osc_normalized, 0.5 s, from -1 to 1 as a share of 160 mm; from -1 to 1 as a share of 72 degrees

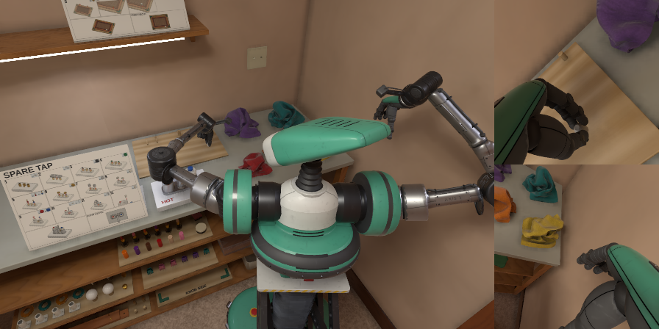R 301 -282 386, 0 0 -100, 100 0 0, 96, tips 15 -12 123, 21 106 124, 4 106 125, -13 107 122, -28 104 102. L 628 374 62, 0 1 -100, -96 -30 0, 5, tips 15 -39 124, 23 -57 125, 7 -60 125, -10 -41 57, -22 -41 52. Base. Camera -521 170 920, 75 1 -66, 1 -100 0

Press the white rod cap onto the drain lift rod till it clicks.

[0.000, 0.000, 0.000, 0.000, 0.000, 0.000, -1.00, 0.000, 0.000, 0.000, 0.000, 0.000, 0.000, 0.000, 0.000, 0.000, 0.000, 0.000, 0.000, 0.000, 0.000, 0.000, -0.606, 0.233, 0.326, -0.003, 0.005, -0.240, 1.00, 0.000, 0.000, 0.000, 0.000, 0.000, 0.000, 0.000, 0.000, 0.000, -0.006, -0.015, -0.006, 0.000, 0.000, 0.000, 0.000, 0.000, 0.000]
